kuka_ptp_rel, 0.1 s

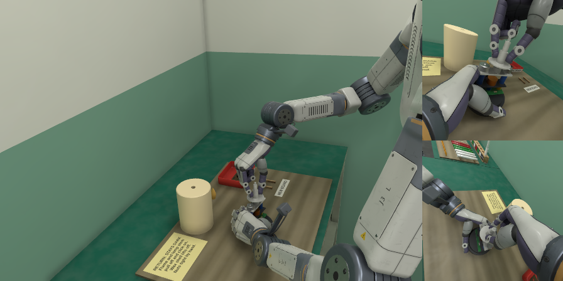R joints 24 32 -50 102 48 -56 6, 455 -50 136, -16 14 -98, 71 70 -2, 6, tips 15 31 124, 16 59 126, 7 45 63, -10 43 56, -22 42 51. L joints 15 19 -62 67 1 15 83, 446 -64 35, -2 -87 -50, -97 14 -20, 85, tips 16 4 124, 21 -95 125, 5 -98 125, -13 -103 121, -28 -107 100. Torso joints 868. Base. Camera 181 748 696, 40 -81 -43, -91 -42 -6

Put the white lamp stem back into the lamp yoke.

R: PTP_REL {A1 0.02, A2 -0.02, A3 0.00, A4 -0.05, A5 0.03, A6 0.00, A7 -0.02}
R: GRIP(10.1)
R: SET_thumb({thumb_x 0.0, thumb_y -2.4, thumb_z 0.1})
R: SET_index({index_x -0.9, index_y 2.5, index_z 0.0})
L: GRIP(81.9)
